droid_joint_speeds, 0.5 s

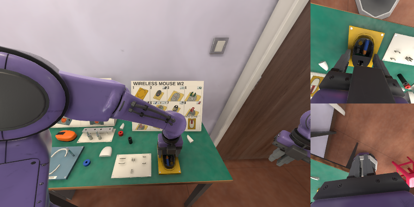R joints 94 82 102 109 -35 -133 -66, 435 -405 913, 0 0 -100, -60 -80 0, 12. L joints 157 -5 38 112 1 -55 -104, 393 17 860, 0 0 -100, -27 96 0, 70. Torso joints 605. Base. Camera 135 19 1336, 78 18 -60, 22 -97 0

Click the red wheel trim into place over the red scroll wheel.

[0.00, -0.01, 0.00, 0.00, 0.00, 0.00, 0.00, 0.88, 0.21, 0.17, -0.06, 0.03, 0.13, -0.26, 0.49, 0.26, 0.000, 0.000, 0.000, 0.000]
